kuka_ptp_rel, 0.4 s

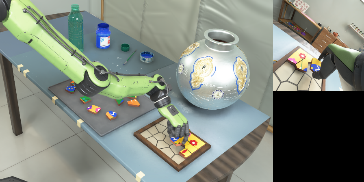R joints 5 48 52 -78 102, 283 -700 63, -13 -18 -98, -43 -87 22, 29, tips 15 16 124, 15 75 125, 6 45 63, -10 42 56. Torso joints 774. Base. Camera -671 -813 932, 78 24 -58, 35 -93 8

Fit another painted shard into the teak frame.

PTP_REL {A1 1.21, A2 -1.06, A3 -3.75, A4 3.29, A5 0.21}
GRIP(13.8)
